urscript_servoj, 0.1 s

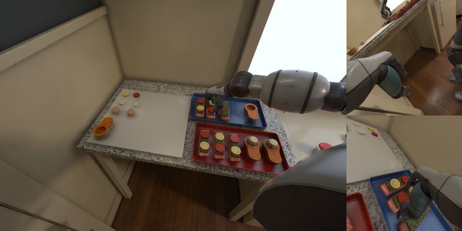R joints 37 80 -47 110 51 -45 40, 594 -492 952, 0 -1 -100, 100 0 0, 29, tips 24 24 134, 25 92 135, 9 54 93. L joints -29 29 8 130 61 -65 -56, 271 244 787, 5 -6 -100, -49 87 -8, 35, tips 22 -30 153, 30 -85 155, 6 -86 154. Torso joints 560. Base. Head -25 46. Camera 112 -34 1542, 63 -29 -72, -42 -91 0
servoj([0.6390, 1.3971, -0.8124, 1.9172, 0.8860, -0.7862, 0.7049]) # right
rq_move(194) # right
set_thumb([0.024, 0.024, 0.134]) # right
set_index([0.025, 0.092, 0.135]) # right
set_middle([0.009, 0.054, 0.093]) # right
servoj([-0.4987, 0.4989, 0.1449, 2.2637, 1.0562, -1.1299, -0.9697]) # left
rq_move(180) # left
set_thumb([0.022, -0.030, 0.153]) # left
set_index([0.030, -0.085, 0.155]) # left
set_middle([0.006, -0.086, 0.154]) # left
set_torso([0.560])
set_base([0.000, 0.000, 0.0000])
set_head([-0.4341, 0.8036])

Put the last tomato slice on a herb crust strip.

servoj([0.7332, 1.3624, -0.8414, 1.9209, 0.9094, -0.8649, 0.6919]) # right
rq_move(190) # right
set_thumb([0.023, 0.023, 0.135]) # right
set_index([0.024, 0.094, 0.136]) # right
set_middle([0.009, 0.054, 0.092]) # right
servoj([-0.4974, 0.4990, 0.1433, 2.2608, 1.0561, -1.1310, -0.9691]) # left
rq_move(181) # left
set_index([0.031, -0.086, 0.154]) # left
set_base([0.000, 0.000, 0.0001])
set_head([-0.4330, 0.8032])
